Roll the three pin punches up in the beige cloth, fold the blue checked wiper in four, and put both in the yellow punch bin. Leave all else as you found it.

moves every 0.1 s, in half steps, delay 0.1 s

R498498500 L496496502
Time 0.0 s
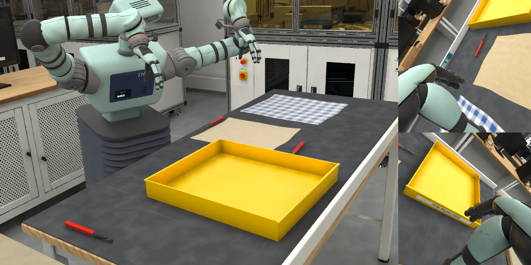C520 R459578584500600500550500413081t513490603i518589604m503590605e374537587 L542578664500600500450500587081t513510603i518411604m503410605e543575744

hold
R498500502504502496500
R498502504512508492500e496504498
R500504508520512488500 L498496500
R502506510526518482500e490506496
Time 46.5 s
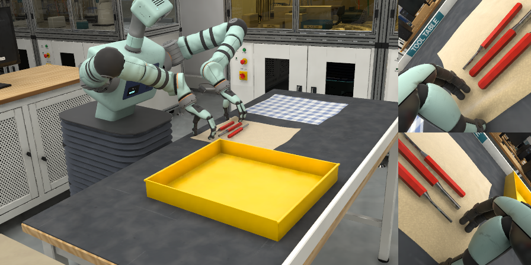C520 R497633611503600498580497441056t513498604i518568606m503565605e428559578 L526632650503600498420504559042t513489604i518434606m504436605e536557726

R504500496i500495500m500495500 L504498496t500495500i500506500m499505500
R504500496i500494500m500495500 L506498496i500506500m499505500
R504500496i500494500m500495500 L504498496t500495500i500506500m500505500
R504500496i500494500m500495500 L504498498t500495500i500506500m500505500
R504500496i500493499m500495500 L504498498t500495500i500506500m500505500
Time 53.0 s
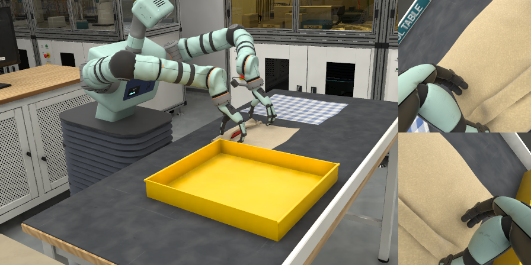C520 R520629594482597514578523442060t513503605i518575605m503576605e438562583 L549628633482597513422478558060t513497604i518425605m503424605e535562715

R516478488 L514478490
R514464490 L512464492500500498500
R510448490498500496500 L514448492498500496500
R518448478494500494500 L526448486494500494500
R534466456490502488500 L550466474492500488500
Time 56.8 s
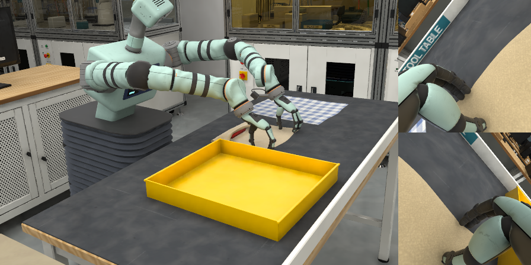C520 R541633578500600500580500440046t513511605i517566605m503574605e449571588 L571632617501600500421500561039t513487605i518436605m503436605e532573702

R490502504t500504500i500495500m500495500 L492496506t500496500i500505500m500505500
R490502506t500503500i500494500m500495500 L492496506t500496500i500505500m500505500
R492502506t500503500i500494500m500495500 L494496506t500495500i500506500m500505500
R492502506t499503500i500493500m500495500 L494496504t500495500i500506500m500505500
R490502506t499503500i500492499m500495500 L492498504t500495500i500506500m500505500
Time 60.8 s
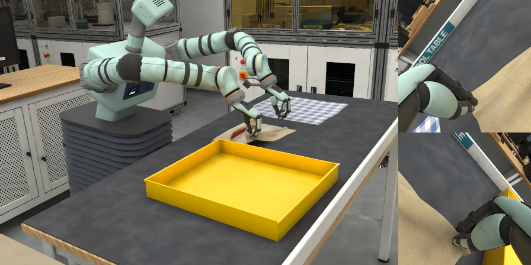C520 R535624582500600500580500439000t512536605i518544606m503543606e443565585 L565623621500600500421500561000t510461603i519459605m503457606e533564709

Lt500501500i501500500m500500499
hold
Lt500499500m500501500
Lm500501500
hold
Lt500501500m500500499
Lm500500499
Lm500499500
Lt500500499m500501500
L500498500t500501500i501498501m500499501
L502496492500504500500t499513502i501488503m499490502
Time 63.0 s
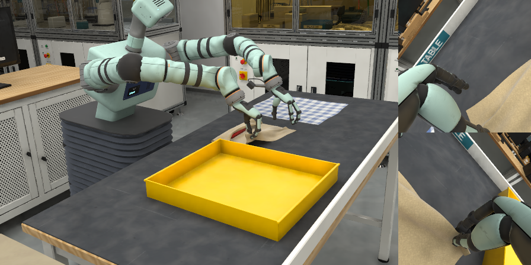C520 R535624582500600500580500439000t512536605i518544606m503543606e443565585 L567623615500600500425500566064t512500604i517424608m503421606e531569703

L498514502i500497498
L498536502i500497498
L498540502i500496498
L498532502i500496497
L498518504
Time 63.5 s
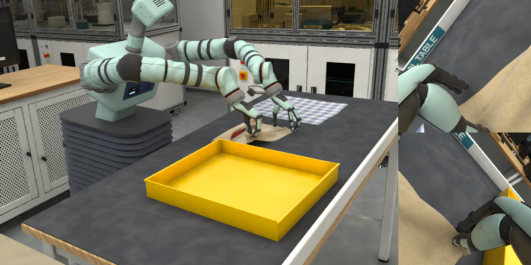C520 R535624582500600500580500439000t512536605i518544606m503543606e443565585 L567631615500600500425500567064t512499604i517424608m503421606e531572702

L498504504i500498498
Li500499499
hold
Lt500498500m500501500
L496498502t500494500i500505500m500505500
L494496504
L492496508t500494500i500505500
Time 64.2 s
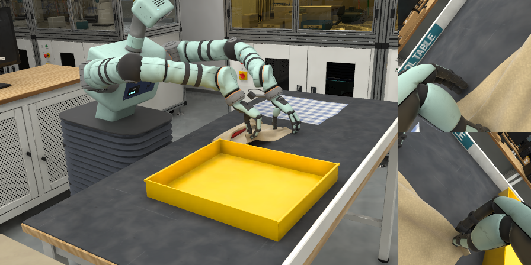C520 R535624582500600500580500439000t512536605i518544606m503543606e443565585 L567633615500600500425500566063t512497604i517423605m503422606e532573702

L492498508t500495500i500505500m500505500
L494498506t500495500i500505500m500505500
L492496506t500495500i500505500e498498496
L492496508t500495500i500505500m500505500
L494496508i500505500m500505500
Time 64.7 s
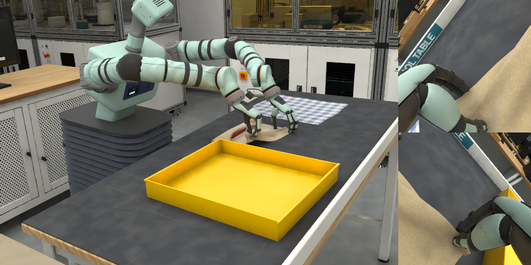C520 R535624582500600500580500439000t512536605i518544606m503543606e443565585 L566633616500600500425500566047t513490604i517431605m503428606e532572703

L494496506t500496500i500505500m500505500
L494498506i500505500m500505500
L492498508t500496500i500505500m500506500
L492496508i500505500m500506500
L494498506t500496500i501505500m500506500
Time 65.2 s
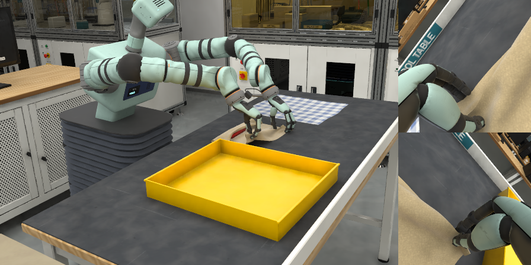C520 R535624582500600500580500439000t512536605i518544606m503543606e443565585 L565633617500600500425500567035t513484604i517438605m503435606e533571705

L494498506i501505500m500506500
L492496506t500496500i500505500m500506500
L492498506t500496500i500505500m500506499
L494498508t500496500i500505500m500506499
L492496508t500496500i500506500m500506500
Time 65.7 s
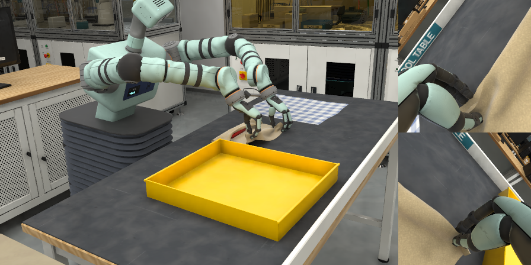C520 R535624582500600500580500439000t512536605i518544606m503543606e443565585 L563633618500600500425500567022t513479604i518445606m503444606e533570706

L492498506t500496500i500507499
L494498506t500496500i500507499m500505500
Lt500496500i500506500m500506500
L496498504t500496500i500505500
Lt500496500i500505500m501506500
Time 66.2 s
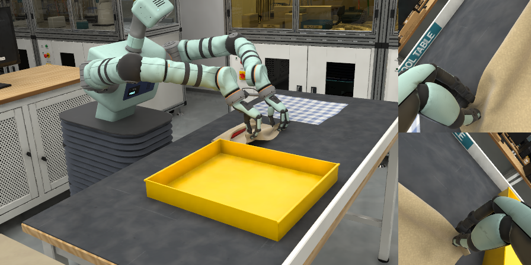C520 R535624582500600500580500439000t512536605i518544606m503543606e443565585 L562632619500600500425500567009t513474604i518453605m503450606e534569707

Lt500495500i500506499m501507499
Lt500495500i500506498m500507499
Lt500495500m500507499
Lt500494500m500506500
Lt500495499i499501500m500502499
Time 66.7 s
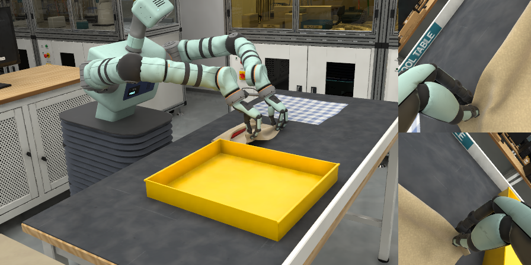C520 R535624582500600500580500439000t512536605i518544606m503543606e443565585 L562632619500600500425500567000t512470605i519459605m503457606e534569707

Lt501485495i498508497m501505497
Lt503476490i497515494m501509495
Lt504472487i497518491m501510494
hold
Li497517491m501510495
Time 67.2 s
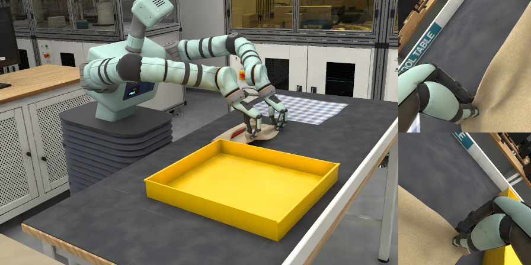C520 R535624582500600500580500439000t512536605i518544606m503543606e443565585 L562632619500600500425500567000t512469605i519459605m504460605e534569707

L498496502
L498488502
L498474502m502507496
L498458502
L498450502
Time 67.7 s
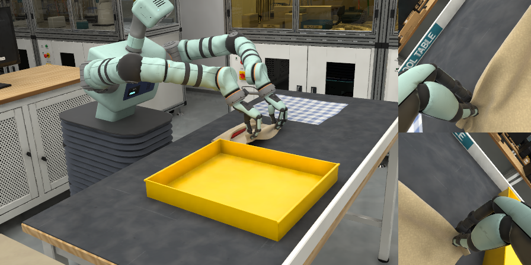C520 R535624582500600500580500439000t512536605i518544606m503543606e443565585 L562630619500600500425500567000t512468605i518458605m502463605e534568708

L498464502
hold
L498496502
hold
hold
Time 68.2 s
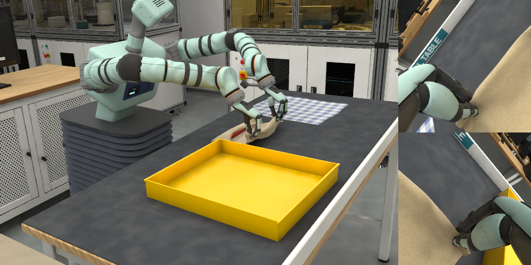C520 R535624582500600500580500439000t512536605i518544606m503543606e443565585 L562624619500600500425500567000t512468605i518458605m503462605e533565708

hold
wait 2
R480482514 L480482516500498498500
R462466528e478470494 L462468530500496498500
R450456536500498500500 L452456538500494500500
R446456538 L448456542500492502500e496456530
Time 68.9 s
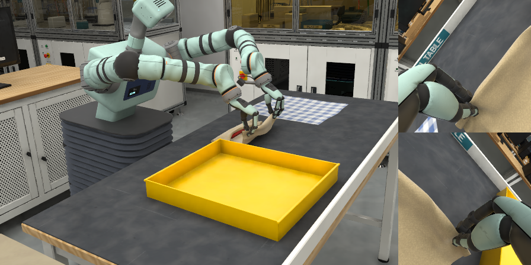C520 R531621585500600500580500439000t512536605i518544606m503543606e440561584 L558621622501600500424501565000t512468605i518458605m503462605e534561712

R446460538 L448460542500492502500
R446466538502498502500 L448466542502492502500
R442478540 L444478544504494502500
R440494542502498504500 L442494546504494504500
R444516542504498508500 L444516542504496506500
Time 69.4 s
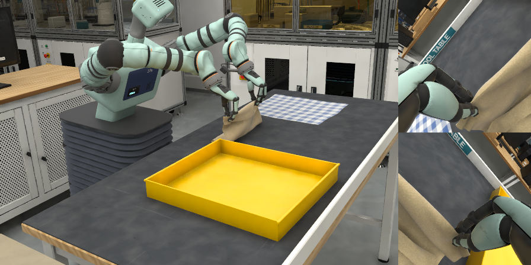C520 R517612595500600500581500441000t512536605i518544606m503543606e429552581 L544612633500600500420500560000t512468605i518458605m503462605e532550721

R450532538506500508500 L450534538506498508500
R458542532506500508500 L458542532506500508500
R462546528506500508500e502510496 L462544528506500506500
R466542524504500508500e506510498 L468544524506500506500
R472538520504500506500e508512498 L474540520506500508500
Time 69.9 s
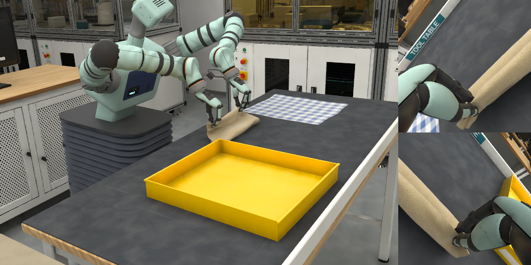C520 R504621605494600504581507442000t512536605i518544606m503543606e425553579 L531621643495600504419494558000t512468605i518458605m503462605e533549724

R480538516506500506500e510518496 L480536516506500508500
R486532512506500508500 L484532512504500506500
R490518506 L490520508502500504500
R496504502
hold
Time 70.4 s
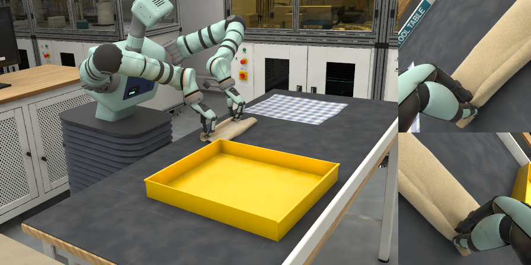C520 R499631608488599508580514442000t512536605i518544606m503543606e427556579 L526631646489599508420487558000t512468605i518458605m503462605e534553722

hold
hold
hold
R500500500 L502498500
hold
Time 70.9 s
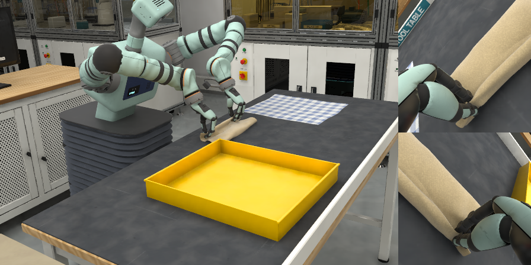C520 R499631608488599508580514442000t512536605i518544606m503543606e427556579 L526631647489599508420486558000t512468605i518458605m503462605e534553722

hold
hold
R498496502t503520491i498489495m501495497 L498496502t503478491i498513494m501502498
R496496504t501495501i499511502m500515502 L496494502t501502501i500490503m499481504
R496496504t501464501i500532502m500535502 L494494504t500532501i500467503m499461504
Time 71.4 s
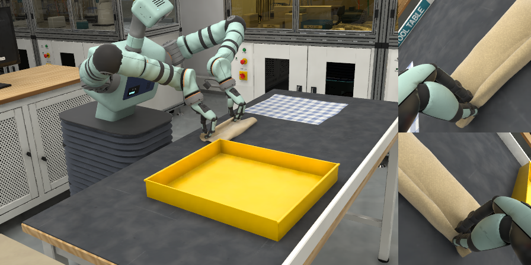C520 R499631608488599508580514442000t512536605i518544606m503543606e427556579 L527631646489599508420486558000t512468605i518458605m503462605e534553722

R494494504t501453499i500543499m501539501 L494494506t500543498i500456499m500453500
R490494508t501459497i500535496 L492494508t500539496i499466497
R488496510t500479496i500520495m501524495 L488496508t501520496i499480496m501480496
R486496510i500507498m501518495 L484496510t500507498m501493498
R482494512m500511497 L482494514
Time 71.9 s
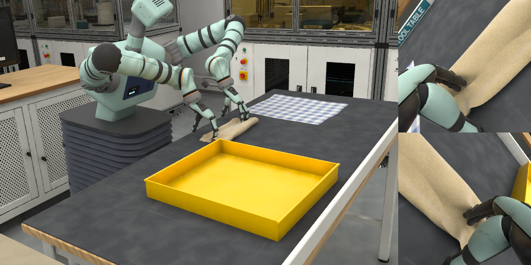C520 R497630609489599508580514442081t513491604i518586605m504584607e426555579 L525630648489599508420487558081t513508604i518415605m503413606e534552723

R480490516m500501500 L480490516
R478488518m499496502 L478488516
R480480516 L478482516
R484470512m500497501 L482470514
R490454508 L492444508
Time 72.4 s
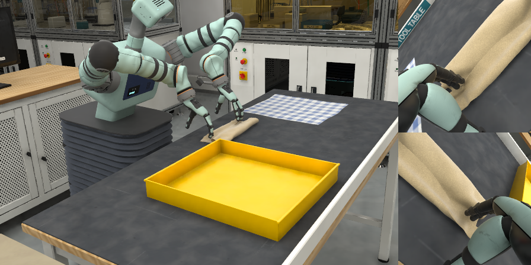C520 R492628613489599508580514442081t512489603i518590604m503591605e424553579 L520628651489599508420487558081t512510603i518411604m504410605e533550724

R498440506 L504426508500500498500
R516438518496502496500 L530434526496502494500
R534446532494504492500 L558454546494506492500
R550466544490508490500 L578478558492508490500e510516594
R558486550488508488500 L582492562492506488500e508528592
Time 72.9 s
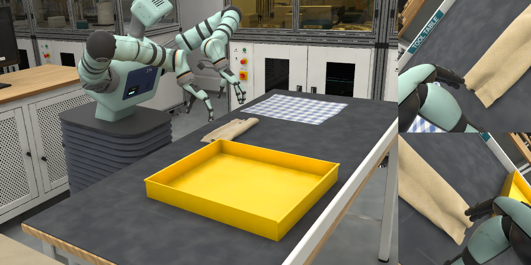C520 R495614617492599506580510441081t512489603i518590604m504590605e424545583 L525613657493600505420491560081t512510603i518411604m504410605e532544738

R552494546490506488500 L570496554492506488500e504530580
R538496534494506490500 L554496542494506490500
R518496518496502492500 L528496524
hold
R496498500 L498498498
